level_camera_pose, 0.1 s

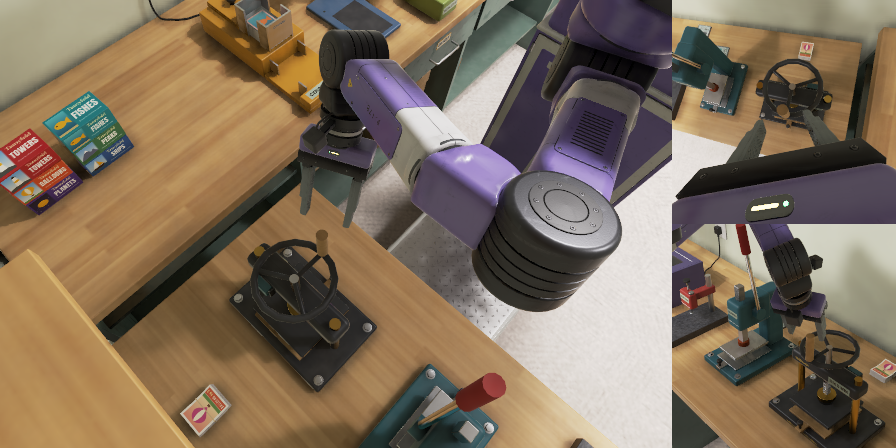R -10 676 349, -14 90 -41, -95 0 32, 65. Camera 1055, 1 90 44, 100 -1 0
R497669337486590459405500532065

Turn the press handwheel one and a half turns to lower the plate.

R497673335486590459405500532054
